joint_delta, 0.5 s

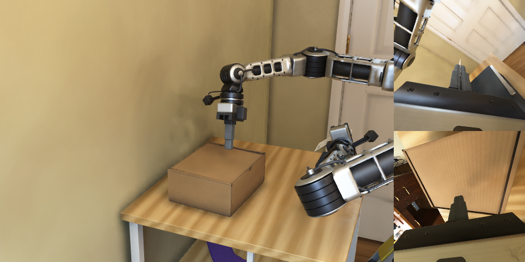R joints 93 20 -95 62 -69 76 50, 558 -53 144, -2 35 -94, -18 -92 -34, 0. L joints 65 23 -103 123 -67 -7 58, 223 -165 166, -14 -99 -3, -36 8 -93, 0. Torso joints 358. Base. Camera 337 1217 652, 23 -91 -34, -97 -24 0

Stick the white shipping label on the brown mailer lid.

L529500510494519500507499 B500500500
